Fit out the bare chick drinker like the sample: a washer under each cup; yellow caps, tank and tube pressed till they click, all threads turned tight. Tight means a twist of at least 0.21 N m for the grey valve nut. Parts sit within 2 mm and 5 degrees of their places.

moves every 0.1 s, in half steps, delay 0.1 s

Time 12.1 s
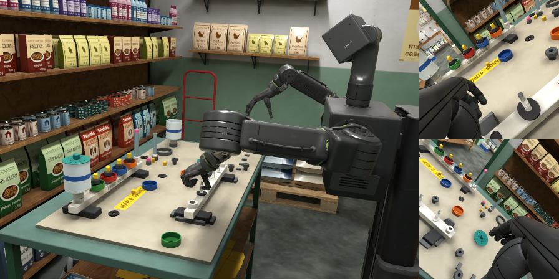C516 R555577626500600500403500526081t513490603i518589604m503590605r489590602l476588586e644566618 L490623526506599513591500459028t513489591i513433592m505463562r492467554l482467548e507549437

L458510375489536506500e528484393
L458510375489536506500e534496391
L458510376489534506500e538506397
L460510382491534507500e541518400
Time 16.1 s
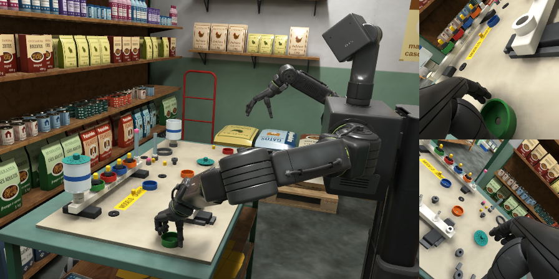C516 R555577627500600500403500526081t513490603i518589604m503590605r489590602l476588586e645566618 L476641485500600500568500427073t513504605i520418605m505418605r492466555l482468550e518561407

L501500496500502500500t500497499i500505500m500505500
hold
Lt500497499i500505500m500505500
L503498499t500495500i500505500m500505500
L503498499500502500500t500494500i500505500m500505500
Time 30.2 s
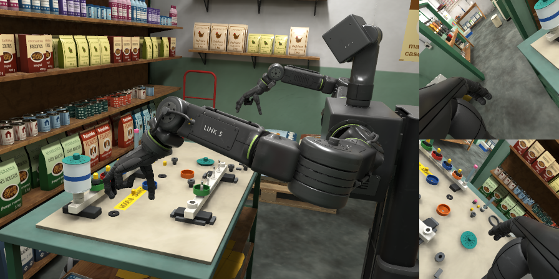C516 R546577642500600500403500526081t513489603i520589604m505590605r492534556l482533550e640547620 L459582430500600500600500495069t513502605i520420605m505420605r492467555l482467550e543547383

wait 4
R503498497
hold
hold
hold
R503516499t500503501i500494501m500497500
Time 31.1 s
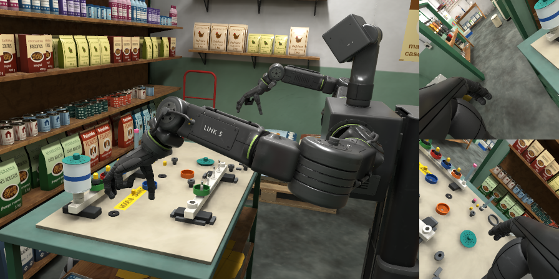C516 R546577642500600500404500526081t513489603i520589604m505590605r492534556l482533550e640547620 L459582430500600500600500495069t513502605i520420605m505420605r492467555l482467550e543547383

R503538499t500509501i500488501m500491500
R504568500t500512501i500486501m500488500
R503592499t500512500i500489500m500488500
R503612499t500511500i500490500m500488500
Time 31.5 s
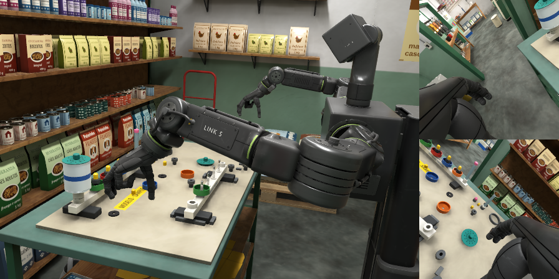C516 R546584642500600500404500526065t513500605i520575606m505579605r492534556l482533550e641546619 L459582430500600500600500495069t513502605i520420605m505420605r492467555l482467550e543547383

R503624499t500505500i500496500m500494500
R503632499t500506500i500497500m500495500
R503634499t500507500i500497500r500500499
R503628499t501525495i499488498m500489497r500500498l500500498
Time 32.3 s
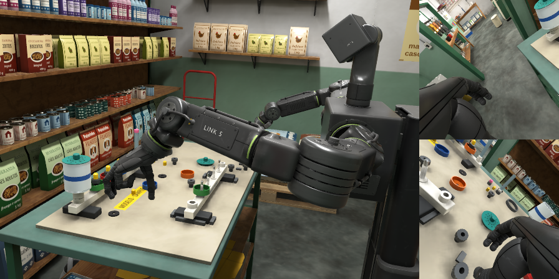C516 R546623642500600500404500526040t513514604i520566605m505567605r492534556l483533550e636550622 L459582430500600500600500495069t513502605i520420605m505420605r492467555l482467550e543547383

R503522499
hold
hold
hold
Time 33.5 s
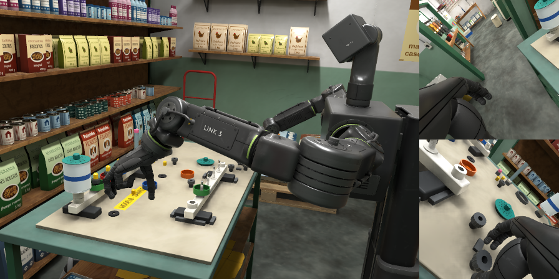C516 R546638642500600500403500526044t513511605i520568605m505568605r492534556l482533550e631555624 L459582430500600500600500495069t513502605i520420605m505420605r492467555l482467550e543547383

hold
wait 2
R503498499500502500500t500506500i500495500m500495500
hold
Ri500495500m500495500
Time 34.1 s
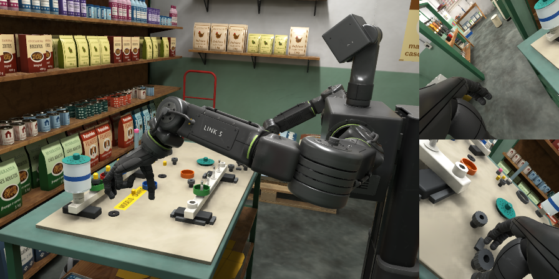C516 R547638641500600500404500527039t513514605i520565605m505565605r492534556l482533550e631555624 L459582430500600500600500495069t513502605i520420605m505420605r492467555l482467550e543547383

Rt500504500i500495500m500496500
R500498500500502500500t500504500i500495500m500496500
Rt500504500i500495500m500496500
Rt500505500i500495500m500496500
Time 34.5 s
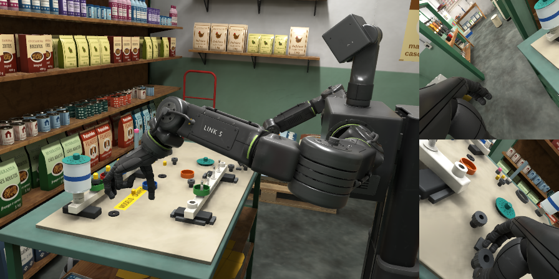C516 R547638642500600500404500528027t513519605i520559605m505560605r492534556l482533550e631555624 L459582430500600500600500495069t513502605i520420605m505420605r492467555l482467550e543547383

Rt500505500i500495500m500496500
Rt500500499i500497500m500496500
R503498499500502500500t500504499i499499500m500499500
R503488499t501509498i499497499m500498499r500500498l500500499
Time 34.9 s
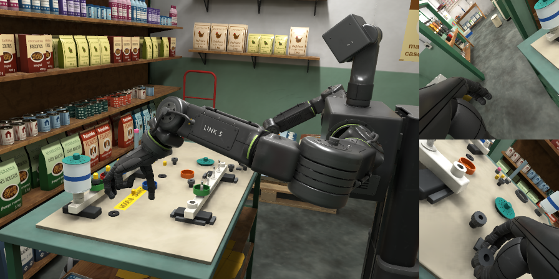C516 R546638642500600500404500528023t513520605i520556606m505556605r492534556l482533550e631555624 L459582430500600500600500495069t513502605i520420605m505420605r492467555l482467550e543547383

R503474499t501514496i499495498m500497498l501500498
R500450496t501513497m500495498r500500497
R494428489500498500500i499493498m500494498l501500498
R480406473500494500500r500500498l501500498
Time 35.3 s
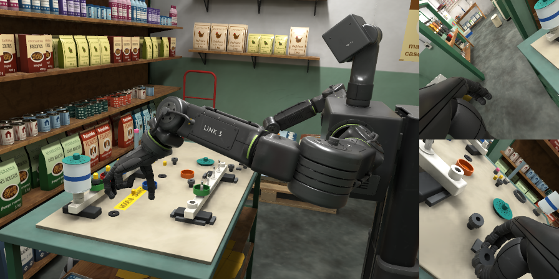C516 R546633641500600500404500529021t513523604i520556605m505557605r492534553l482533548e633553623 L459582430500600500600500495069t513502605i520420605m505420605r492467555l482467550e543547383

R466396455499488502500t501510498i499494499m500495499r500500498l500500498
R449402431499482502500t501508498i499496499m500496499r500500498l500500498
R436418415500478500500t501510498i499495499r500500498l500500498
R429438402500472500500t501511497m500495498r500500498
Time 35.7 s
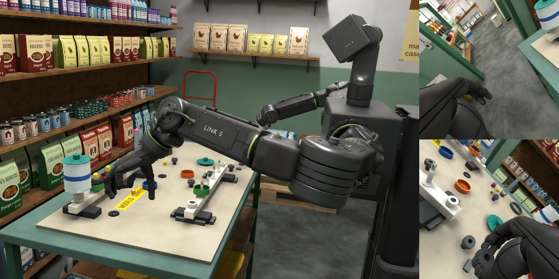C516 R540618634500600500403500522021t513523604i520556605m505557605r492534551l482533546e634552623 L459582430500600500600500495069t513502605i520420605m505420605r492467555l482467550e543547383

R425454394500468500500t501512497i499494499m500494498r500500498l500501498
R426468388500460500500r500501498
R428478382499454502500i499493498
R429484378497448501500l500501499
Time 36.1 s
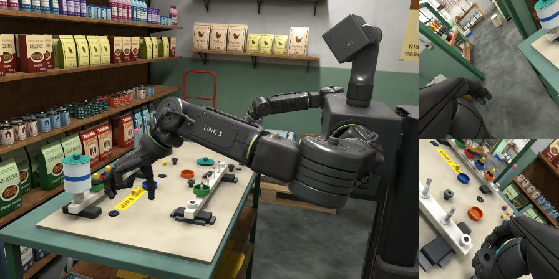C516 R528611617500600500400500504021t513523604i520556606m505557605r492534548l482534544e624559626 L459582430500600500600500495069t513502605i520420605m505420605r492467555l482467550e543547383

R432486377497444501500
R434486376500438500500t501510497i500495498m500495498r500501499e397554501
R439488374500432500500t501508498i500496499m500496499
R442486373499424502500
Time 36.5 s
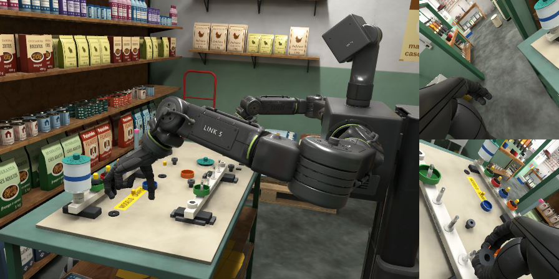C516 R517609598500600500404500473021t513522604i520555605m506557605r492535547l482535543e608569626 L459582430500600500600500495069t513502605i520420605m505420605r492467555l482467550e543547383

R445486371499418502500r499501500
R448486368499412502500t501509498
R452488368499408502500
R458488370500406500500t501510498i499495499m499495498e366518448
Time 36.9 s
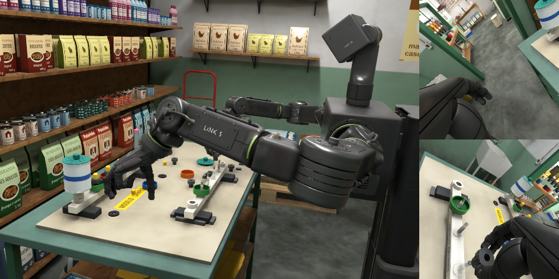C516 R507607577500600500426500433021t513522604i521556605m506557605r491536547l482535543e588576622 L459582430500600500600500495069t513502605i520420605m505420605r492467555l482467550e543547383

R463488374500404500500t502512497e368492442
R467488380500402500500i499494498m500494497e372468438
R471492386497402501500m500494498e378454432
R475506398497408501500e389450427
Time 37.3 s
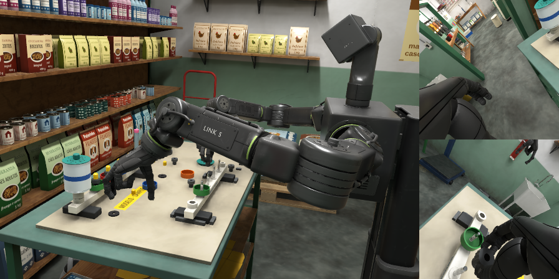C516 R501605557501600500471501404021t513523604i520555605m505556605r491536547l482535543e567573612 L459582430500600500600500495069t513502605i520420605m505420605r492467555l482467550e543548383

R480520413499414502500t501512497e406454427
R488532442499430502500e425470434
R494534466499446502500e449480450
R499526487499466502500e471492470
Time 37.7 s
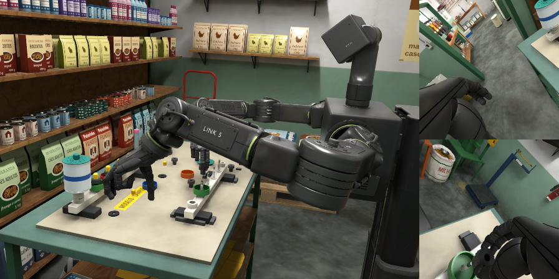C516 R497609543501600500517500401021t513523604i520555605m505556605r491536547l482535543e554567602 L459582429500600500600500495069t513502605i520420605m505420605r492467555l482467550e543548383

Re485498483
Rt501510497i499495499m500495498
R504500501t501508498i499496499m500496499
hold
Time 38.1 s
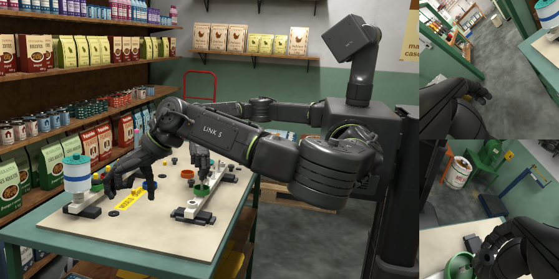C516 R497611542500600500528500404021t513522604i520555605m505557605r491536547l482535543e552567600 L459582430500600500600500495069t513502605i520420605m505420605r492467555l482467550e543547383

hold
hold
hold
R502500505
hold
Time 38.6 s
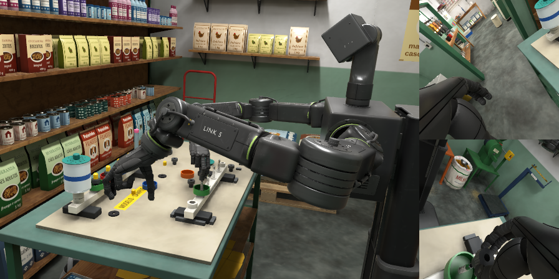C516 R497611542500600500528500404021t513522604i520556605m505557605r491536547l482535543e552567600 L459582430500600500600500495069t513502605i520420605m505420605r492467555l482467550e543547383

hold
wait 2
R505500504
R506500507e499490502
R508504507e502486505
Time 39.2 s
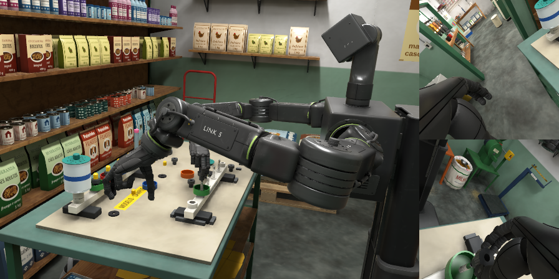C516 R497611543500600500528500404021t513522604i520556605m505557605r491536547l482535543e552567600 L459582430500600500600500495069t513502605i520420605m505420605r492467555l482467550e543547383

R506506507
R505510504
R504512501
R504514501
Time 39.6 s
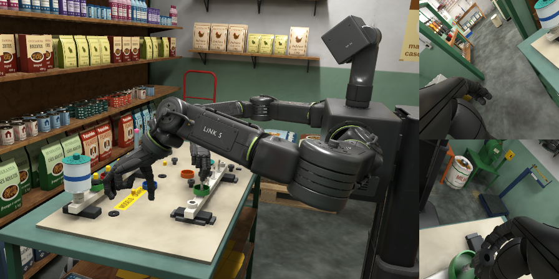C516 R498613543500600500528500404021t513522604i520556605m505557605r491536547l482535543e553565601 L459582430500600500600500495069t513502605i520420605m505420605r492467555l482467550e543548383

R504514501e497498497
R502514501e497494497
R502514501
R502514501
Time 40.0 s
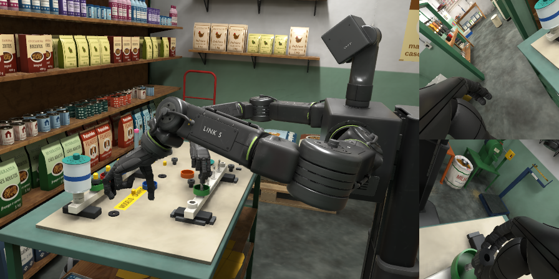C516 R498615543500600500528500404021t513522604i520556605m505557605r491536547l482535543e553565601 L459582430500600500600500495069t513502605i520420605m505420605r492467555l482467550e543548383

R504514501t500508498m500496498
R504514501e499498497
R504514501
R502514501
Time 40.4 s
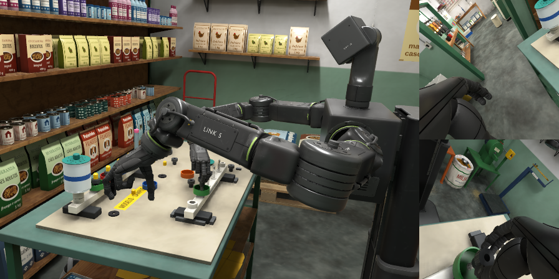C516 R498618543500600500528500404021t513522604i520555605m505557605r491536547l482535543e553565601 L459582430500600500600500495069t513502605i520420605m505420605r492467555l482467550e543548383

R502514501
R502514501
R504514501
R504514501
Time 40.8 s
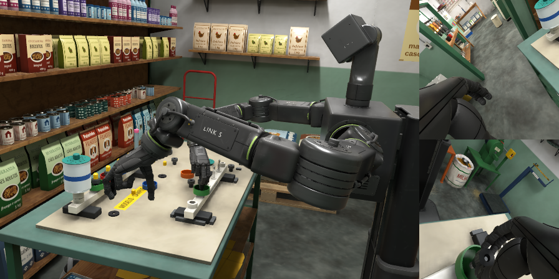C516 R497620543500600500528500404021t512522604i520555605m505557604r491536547l482535543e552566600 L459582430500600500600500495069t513502605i520420605m505420605r492467555l482467550e543548383

hold
hold
hold
R502504501500544500500t501509498i500497499e524490526
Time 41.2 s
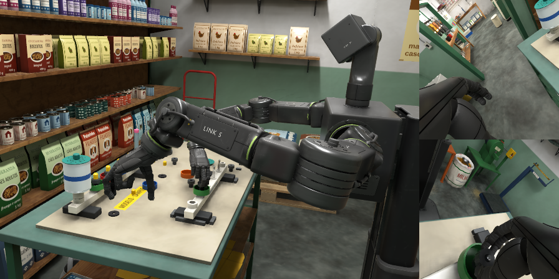C516 R498622543500600500528500404021t512522604i520555605m505556604r491536547l482535543e552567600 L459582430500600500600500495069t513502605i520420605m505420605r492467555l482467550e543548383

R502506501502588501500t501514497i499495499m500494499
R502506501502626501500t502520494i499492498m500491497
R502502501499638502500t502522492i498490497m500490496
R503502499497636501500t503521493m499489496
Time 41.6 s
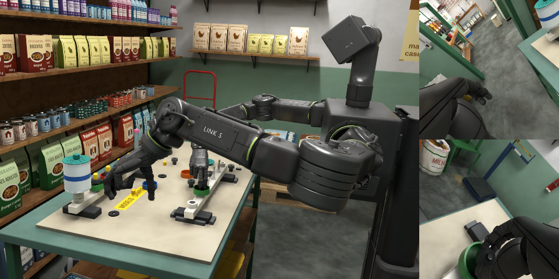C516 R498622543500600502482502402019t512524604i520555605m505557604r491536547l482535543e560562608 L460582429500600501600500495069t513502605i520420605m505420605r492467555l482467550e543548383

R503502499495628502500
R503502497495626502500e515480512
R503502499497628503500
R501500498497636503500
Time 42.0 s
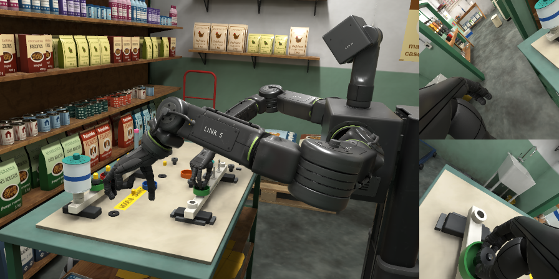C516 R498622543501600502422502438019t512524604i520555605m504556604r491536547l482535543e563557611 L459582429500600501600500495069t513502605i520420605m505420605r492467555l482467550e543548383

R498500499499642504500e457526462
R498500499499644504500e434498438 Le497500501
R498500499500646504500e413458409
R498502499501646503500e406410378
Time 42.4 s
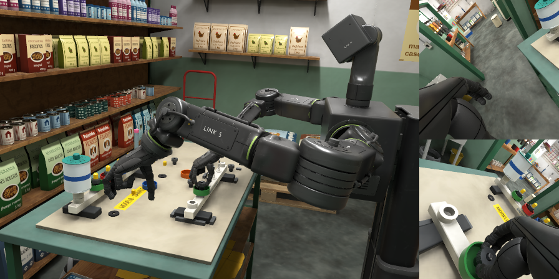C516 R497622542502600499400502510019t512524604i520555605m504556604r491536547l482535543e555558603 L459582430500600500600500495069t513502605i520420605m505420605r492467555l482467550e543548383

R497500501503646503500e409376347
R499500504504646501500e425372327
R500498506504646501500e443396326
R500498506504646501500e461426335
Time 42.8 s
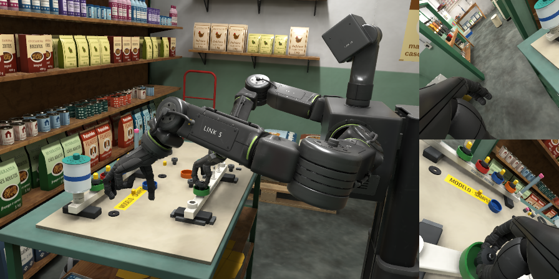C516 R497622542501600499437502578019t512524604i520554605m504556604r491536547l482535543e542539579 L459582430500600500600500495069t513502605i520420605m505420605r492467555l482467550e543548383

R500500506504646501500e472454345
R500498504502622501500e481476377
R501498503501580503500
hold
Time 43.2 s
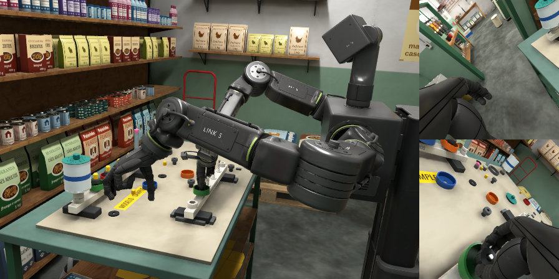C516 R496622543500600500507500600019t513524604i520554605m504556604r491536547l482535543e539533559 L459582429500600501600500495069t513502605i520420605m505420605r492467555l482467550e543548383

hold
hold
hold
R505500504501500498500t502516495i499493498m501492497
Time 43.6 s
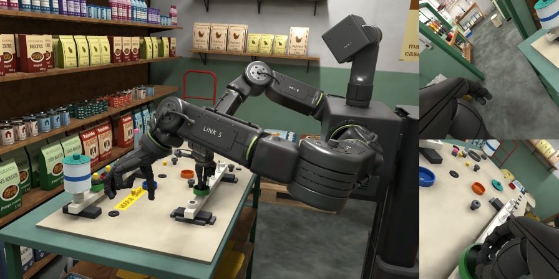C516 R496622543499600500517500598019t512524604i520554605m504556604r491536547l482535543e538532558 L459582430500600500600500495069t513502605i520420605m505420605r492467555l482467550e543548383

R509498505501492498500t501505499i500498499m500497499
R508500507501454498500t500499500i500501500m500501500e507490522
R504500506500410500500
R503500503498376499500t499500499i500502500m500503500e522472560
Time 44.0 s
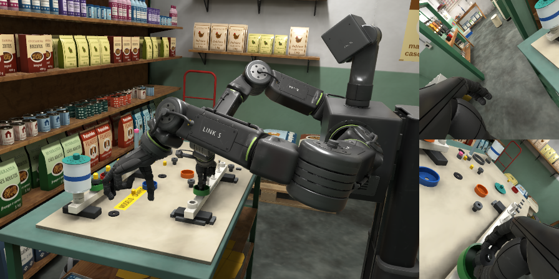C516 R497622544500600500498500600023t514520605i520555605m504556604r491536547l482535543e539531560 L459582429500600501600500495069t513502605i520420605m505420605r492467555l482467550e543548383

R504500501498358499500t498500499i500503500m500503500e526494598
R504498500498352499500t498496499i500506500m500506500r500499501l500500501e532516628
R504498500498350499500t498496500i500506501r500499504l501498502e543538650
R503498497497350501500r500499503l500498504e556564661
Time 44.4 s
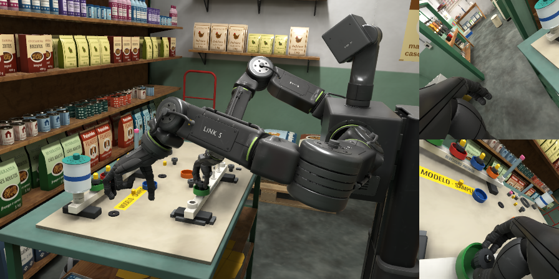C516 R497622544502600500428501569033t512516604i520560605m504562604r491535549l482534544e544531578 L459582430500600501600500495069t513502605i520420605m505420605r492467555l482467550e543548383

R501498496499350502500t500499500i500502500r501498503l500499503e567580659
R501498496499352504500i500501500m501500501r501498503e573578640
R502496501499354504500t500501500i500501500r500499503l501500501e570550607
R504496501497368503500r500501503l501500503e553530568
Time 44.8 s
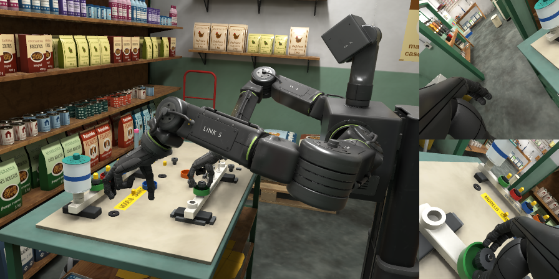C516 R497623543503600501400503495035t512515604i520563605m505563605r492533553l482533547e555541600 L459582430500600501600500495069t513502605i520420605m505420605r492467555l482467550e543548383

R504496501497386503500r500500501l500500501
R502496501497400503500r500500501l500500502e515486510
R500496500497408503500r500500501
R498496499497412503500
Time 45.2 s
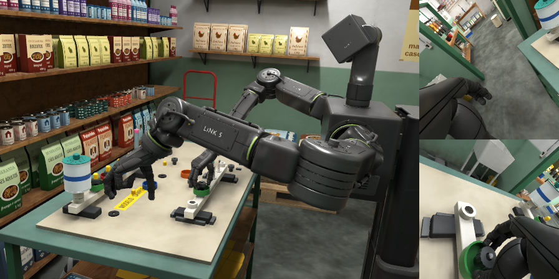C516 R497623543502600502421503439035t512516604i520563605m505563605r492533555l482533549e559541604 L459582430500600500600500495069t513502605i520420605m505420605r492467555l482467550e543548383

R498496499497414503500
R502498501497406501500
R506498502496388500500 L503498503
R506498500496368500500e460586470
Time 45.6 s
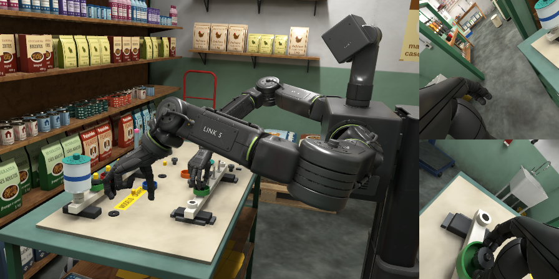C516 R497622543501600502461502408035t512516604i520563605m505563605r492533555l482533550e559553607 L459582430500600500600500495069t513502605i520420605m505420605r492467555l482467550e543548383

R507498498496356500500
R506496496496368500500
R506496496496410500500
hold
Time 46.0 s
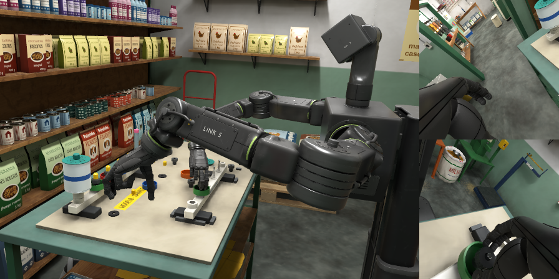C516 R497622543501600500530500405035t512516604i520563605m505563605r492533555l482533550e551562599 L459582430500600500600500495069t513502605i520420605m505420605r492467555l482467550e543548383

hold
hold
hold
R502500501502500501500t500501500i500498500m500498500
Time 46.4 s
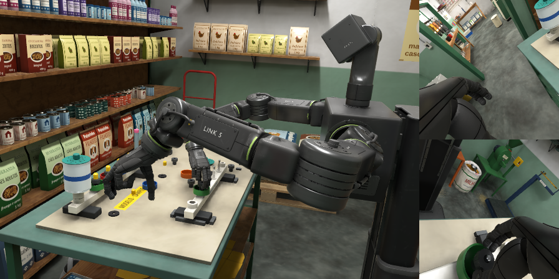C516 R498622543500600499537499407035t512516604i520563605m505563605r492533555l482533550e550563597 L459582430500600500600500495069t513502605i520420605m505420605r492467555l482467550e543548383

Rt500504500i500495500m500495500
Rt500504500i500495500m500495500
R504498501502502501500t500504500i500495500m500494500
Rt500499500i500495500m500494500
